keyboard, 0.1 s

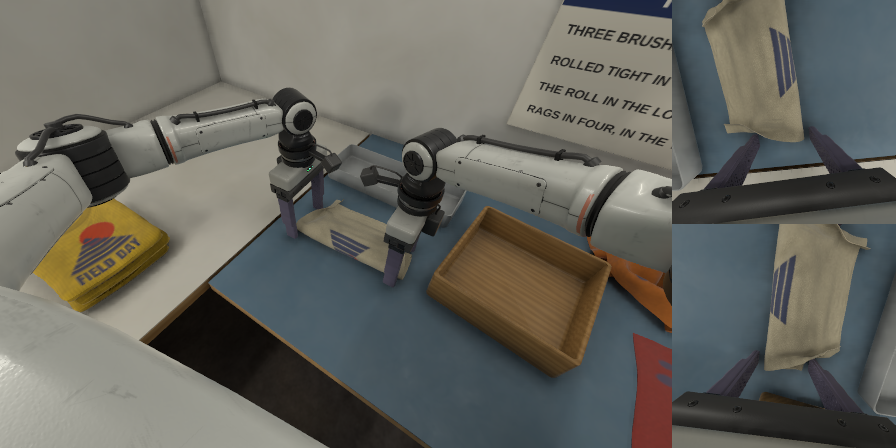R 131 504 350, 0 100 0, 53 0 85, 90. L -70 504 473, 0 100 0, -53 0 -85, 90. Base. Head 25 48. Camera 521, 0 74 67, 100 0 0

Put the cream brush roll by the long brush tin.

R> f1 L> f2
